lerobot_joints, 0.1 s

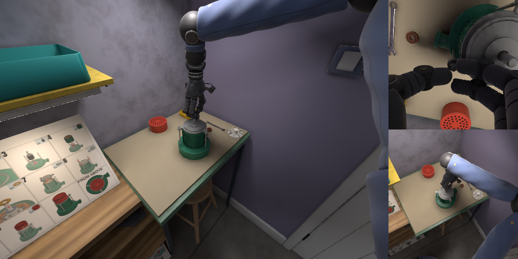R joints 127 26 -119 104 -72 29 23, 752 -114 163, 0 -1 -100, -77 64 -1, 1, tips 0 -13 158, 15 12 160, -15 8 159. Torso joints 525. Base. Head -8 36. Camera 143 -17 536, 80 -12 -60, -15 -99 0
{"j1.pos": 127.3, "j2.pos": 26.3, "j3.pos": -118.8, "j4.pos": 103.6, "j5.pos": -72.4, "j6.pos": 29.0, "j7.pos": 22.7, "grip.pos": 0, "thumb_x.pos": 0.0, "thumb_y.pos": -13.0, "thumb_z.pos": 158.4, "index_x.pos": 15.2, "index_y.pos": 12.2, "index_z.pos": 160.2, "middle_x.pos": -15.2, "middle_y.pos": 7.9, "middle_z.pos": 158.9, "t1.pos": 525.5, "forward.pos": 0.0, "left.pos": 0.0, "turn_left.pos": 0.0, "pan.pos": -8.4, "tilt.pos": 36.2}

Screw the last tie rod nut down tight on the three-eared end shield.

{"j1.pos": 127.1, "j2.pos": 26.3, "j3.pos": -118.8, "j4.pos": 103.6, "j5.pos": -72.3, "j6.pos": 28.8, "j7.pos": 22.8, "grip.pos": 0, "thumb_x.pos": 0.0, "thumb_y.pos": -10.3, "thumb_z.pos": 157.2, "index_x.pos": 15.2, "index_y.pos": 8.8, "index_z.pos": 158.9, "middle_x.pos": -15.2, "middle_y.pos": 7.7, "middle_z.pos": 159.0, "t1.pos": 525.5, "forward.pos": 0.0, "left.pos": -0.1, "turn_left.pos": 0.0, "pan.pos": -8.3, "tilt.pos": 36.2}
